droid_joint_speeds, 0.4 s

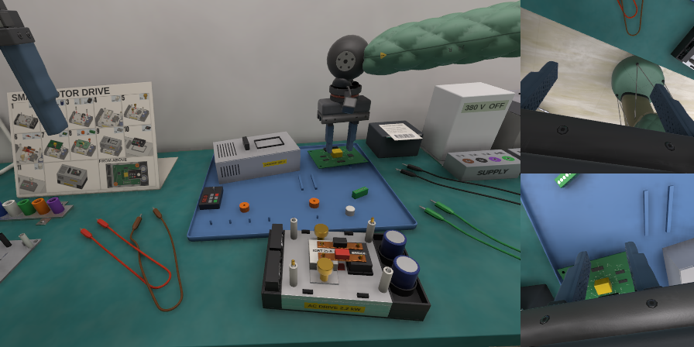R joints 115 26 -111 89 -67 81 63, 833 -46 949, -1 0 -100, 10 100 0, 42. L joints 2 123 22 116 130 -95 33, 532 445 1183, 0 0 -100, 0 -100 0, 110. Torso joints 474. Camera 278 228 1251, 84 -10 -53, -16 -98 -7

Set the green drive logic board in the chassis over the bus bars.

[-0.16, -0.09, -0.03, -0.48, -0.04, 0.04, -0.49, 0.62, 0.00, 0.00, 0.00, 0.00, 0.00, 0.00, 0.00, 0.00, 0.002]
